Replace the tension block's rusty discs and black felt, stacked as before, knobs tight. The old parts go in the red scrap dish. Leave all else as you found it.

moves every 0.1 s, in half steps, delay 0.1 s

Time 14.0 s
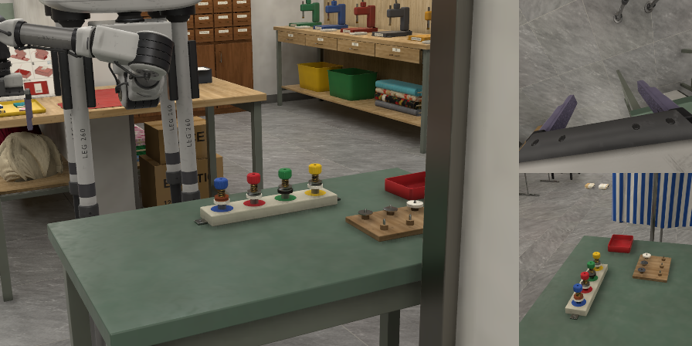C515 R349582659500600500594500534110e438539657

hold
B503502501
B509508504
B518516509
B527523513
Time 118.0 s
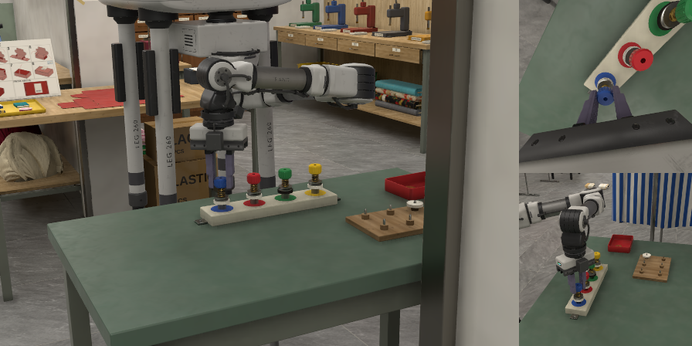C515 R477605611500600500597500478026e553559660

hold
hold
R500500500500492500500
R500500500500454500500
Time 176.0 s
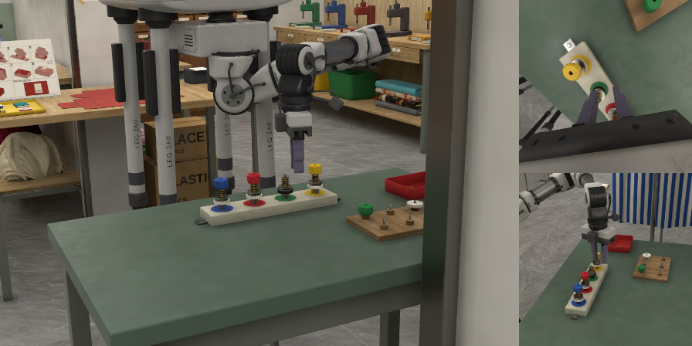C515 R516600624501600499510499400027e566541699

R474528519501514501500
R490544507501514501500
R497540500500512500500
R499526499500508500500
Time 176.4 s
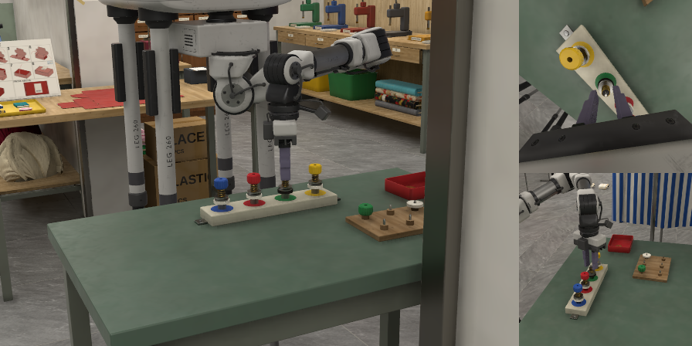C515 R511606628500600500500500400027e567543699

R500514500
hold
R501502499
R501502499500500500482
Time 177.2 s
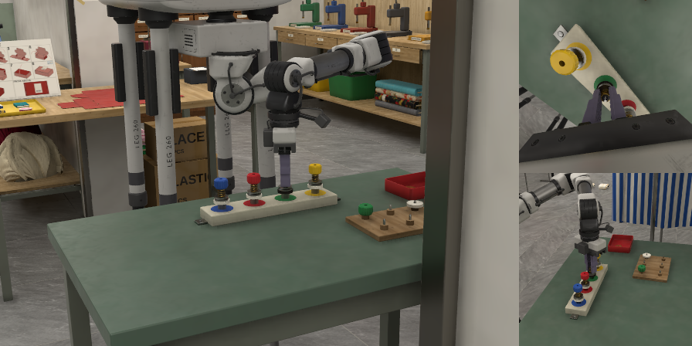C515 R511609627500600500497500400015e567545698

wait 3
R500490500
R500478500
R500462500
R503452500
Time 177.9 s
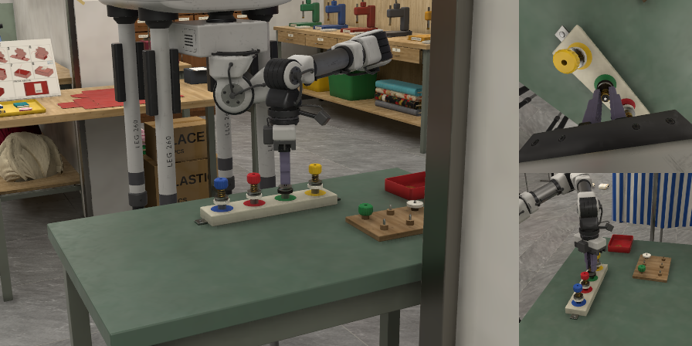C515 R511607627500600500497500400015e567544699

R513464496
R527482488
R554494476
R579498466e510522510
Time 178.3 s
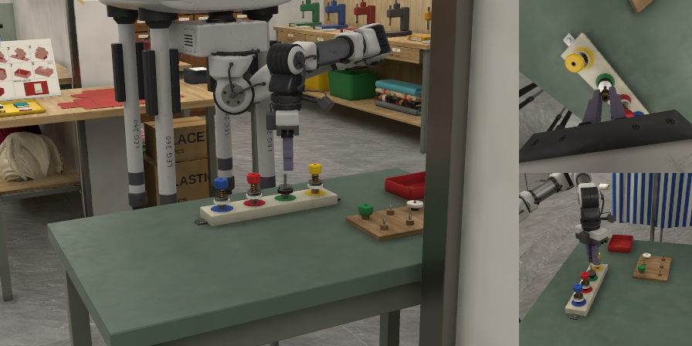C515 R514599626500600500497500400015e566541700

R591500462
R596502458
R597500457
R598500458
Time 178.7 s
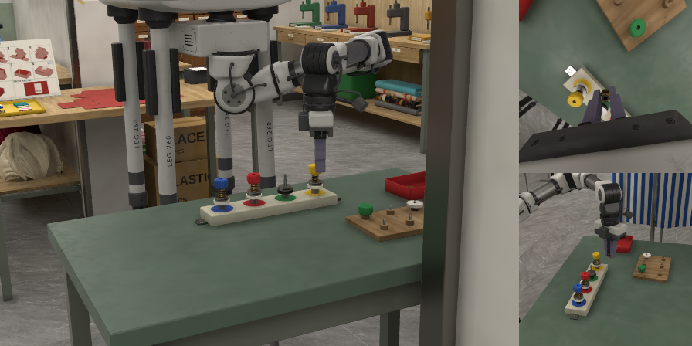C515 R532599619499600500497500400015e568545702

R597506460
R596518458
R587538461
R576552466
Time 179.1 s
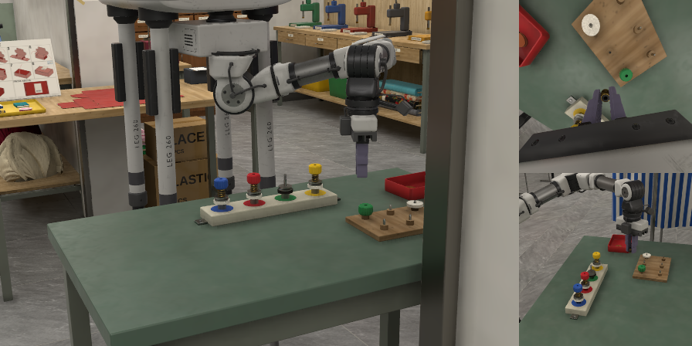C515 R553601610499600501497501400015e568548699

R550546477
R526530489
R509512495
R503506497
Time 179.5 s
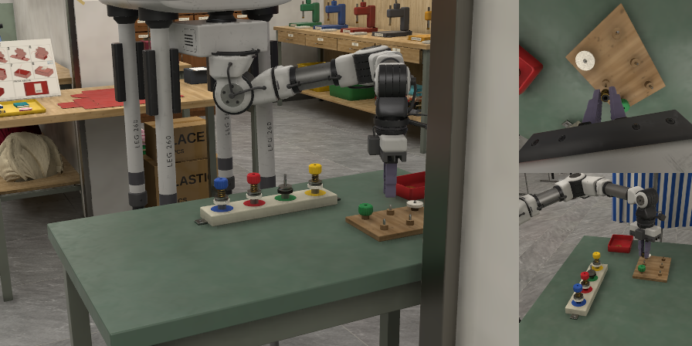C515 R564610605500600500497500400015e569554696

hold
hold
hold
hold
hold
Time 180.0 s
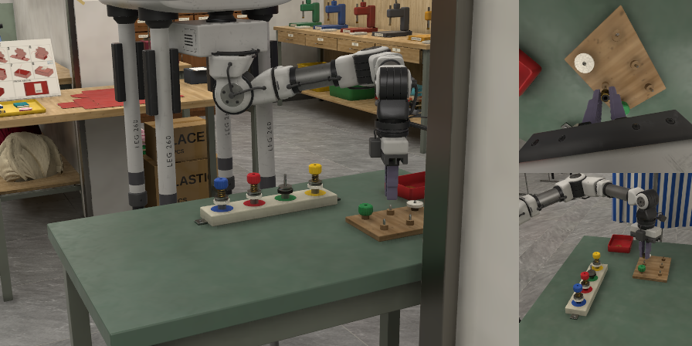C515 R564610605500600500497500400015e569554695

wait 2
R500504500
R501510501
R501512501
R500512500
R500514500
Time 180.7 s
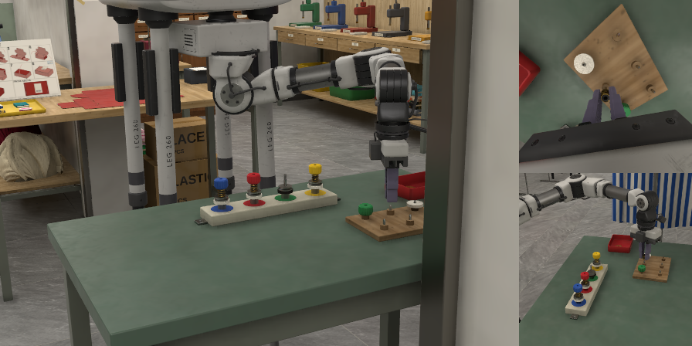C515 R565612605500600500497500400015e569555695

R500514500
R500514500
R500512500
R500510500
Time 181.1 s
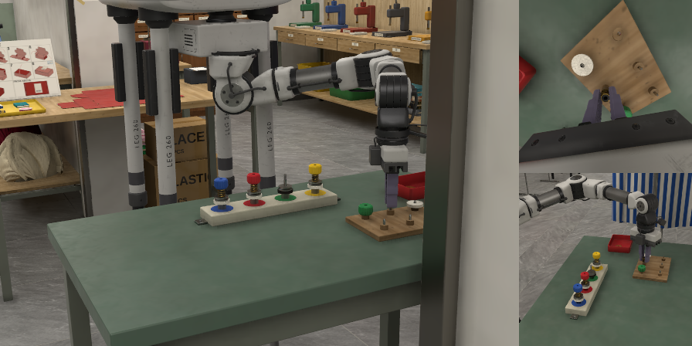C515 R565615605500600500497500400015e569556695

R500506500500500500510
hold
hold
hold
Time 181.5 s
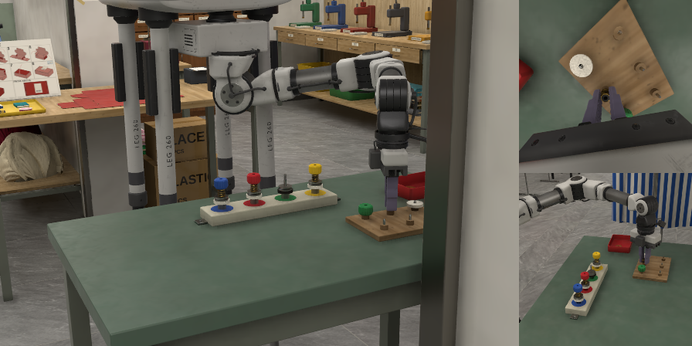C515 R564616605500600500497500400015e569557695

hold
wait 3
R500492500
R500478500
R496456501
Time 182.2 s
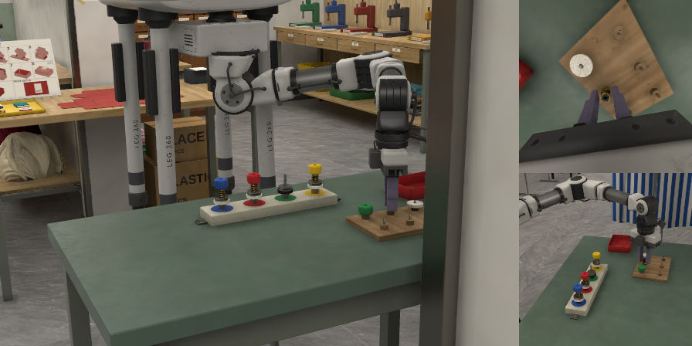C515 R564616605500600500497500400025e569556695

R484438507500500500516
R461434518
R437444527e498472521
R417466535e500480523
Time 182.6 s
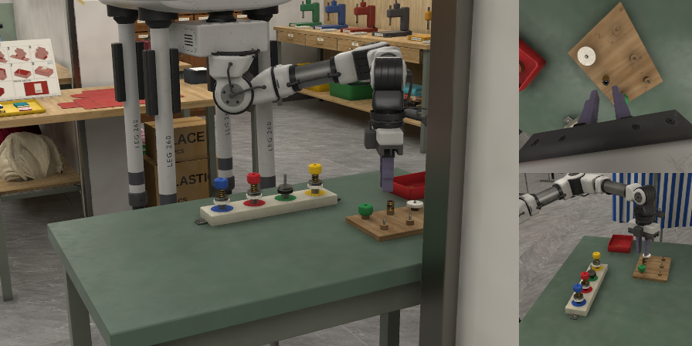C515 R561604606500600500497500400025e569550697

R407486539e501488521
R403496540
R402500542
R400502543
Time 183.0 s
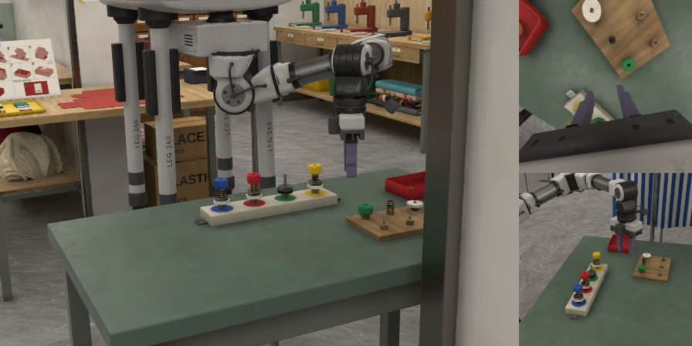C515 R542600614501600500497500400041e568547701

R402500542
R406500540
R413502536
R433508528
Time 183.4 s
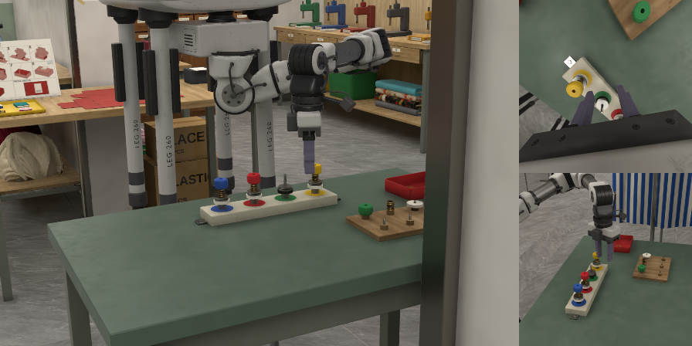C515 R521600623501600500497500400041e567543701

R456518517
R480538508
R494554503
R500546500499502501500
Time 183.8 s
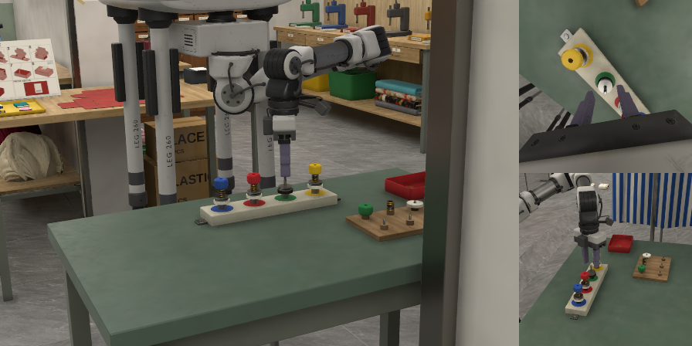C515 R511604627501600500497500400041e567543699

R500528500
R500514500
R500506500
hold
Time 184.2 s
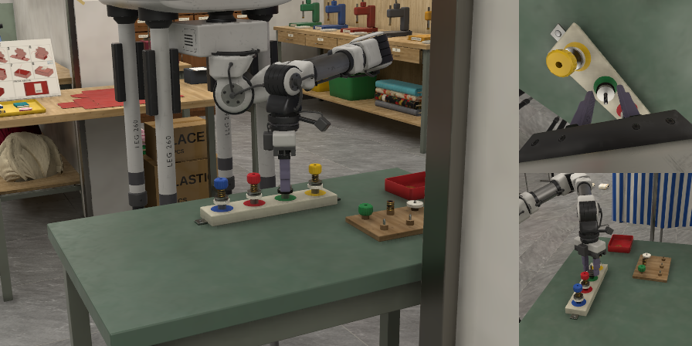C515 R511611628500600499496499400041e568546699

R500500500500500500480
hold
hold
hold
hold
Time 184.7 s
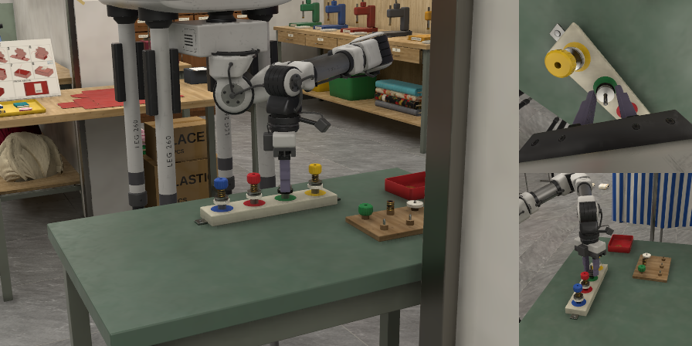C515 R511611628500600499496499400029e568546699

hold
hold
R500500500500500500491
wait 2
R500492500
R500480500e499500499
R500460500
